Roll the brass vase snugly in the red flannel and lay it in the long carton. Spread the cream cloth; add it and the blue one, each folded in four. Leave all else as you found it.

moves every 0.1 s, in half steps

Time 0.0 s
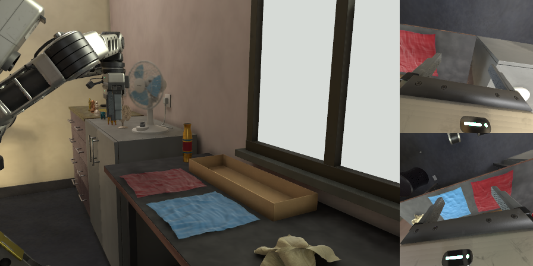C510 R433532500500600500461500592110e431490429 L404547600500600500461500592110e333506604

hold
R500494500 L500494500
R500482500e500482500 L500480500e500482500
R500464500e500464500 L500464500e500464500
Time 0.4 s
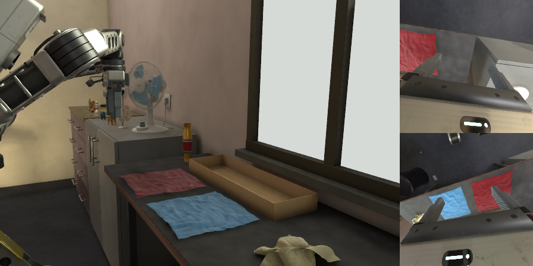C510 R433529500500600500461500592110e431489430 L404544600500600500461500592110e333504604

R500452500e500454500 L500452500e500454500
R500448500e498454501 L500450500e502454499
R500454500e498456501 L500454500e500456500
R500462500e500460500 L500460500e500460500
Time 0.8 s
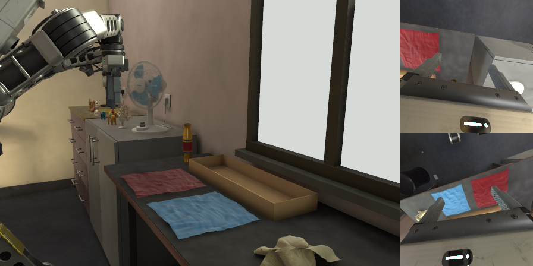C510 R433519500500600500461500592110e431479430 L404534600500600500461500592110e333495604

R500472500e504464499 L500472500e499464502
Le499480502
hold
hold
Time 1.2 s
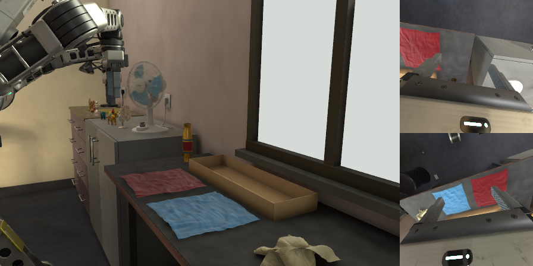C510 R434516500500600500461500592110e431474429 L404532600500600500461500592110e333490604

hold
hold
B500500499
B501500494
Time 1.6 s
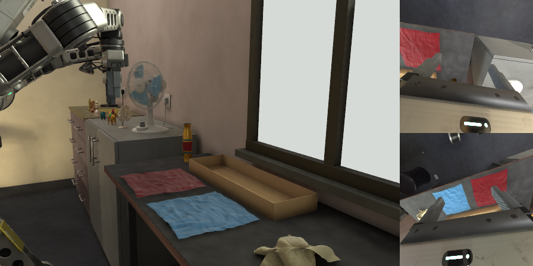C510 R434516500500600500461500592110e431474429 L404532600500600500461500592110e333490604

B502500484
B503500472
R501500498 B505500461
L501500498 B506500451
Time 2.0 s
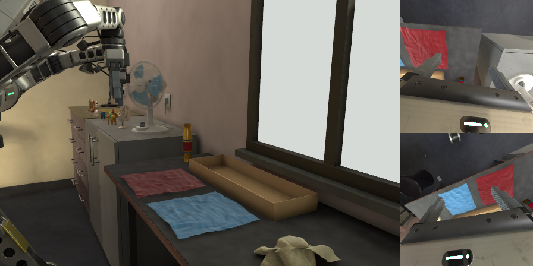C510 R437516491500600500470500595110e428474423 L416532593500600500470500595110e344490605

L504500499 B507500443
B508499436
R499500498 B509499430
L501500498 B509499425
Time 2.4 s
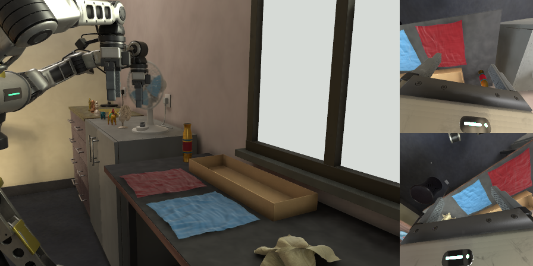C510 R441516472500600500489500599110e420474407 L441532576500600500489500599110e371490601

B509499422
B510499420
B510500421
B509500423
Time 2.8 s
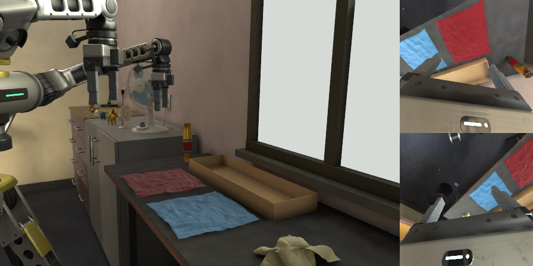C510 R441516451500600500510500599110e404474390 L463532552500600500510500600110e403490591

B509499427
B508499432
B508500438
L499500502 B507500446
